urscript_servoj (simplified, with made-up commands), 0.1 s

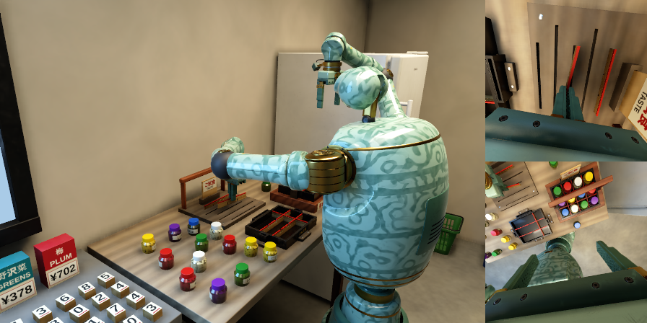R joints 148 40 -85 105 -100 145 -161, 333 -170 451, 0 0 -100, 0 -100 0, 110. L joints 93 19 -91 72 116 -103 -5, 579 102 67, 0 0 -100, 100 -1 0, 3. Torso joints 282. Base. Camera -373 994 642, 67 -67 -31, -70 -71 1
right: servoj([2.5752, 0.6898, -1.4801, 1.8285, -1.7519, 2.5382, -2.8175])
right: rq_move(0)
left: servoj([1.6201, 0.3242, -1.5870, 1.2507, 2.0299, -1.7898, -0.0941])
left: rq_move(248)
set_torso([0.282])
set_base([0.000, 0.000, 0.0000])

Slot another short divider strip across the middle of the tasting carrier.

left: servoj([1.6214, 0.3742, -1.5816, 1.4054, 2.0319, -1.8118, -0.1486])
left: rq_move(255)
set_base([0.000, 0.000, -0.0002])
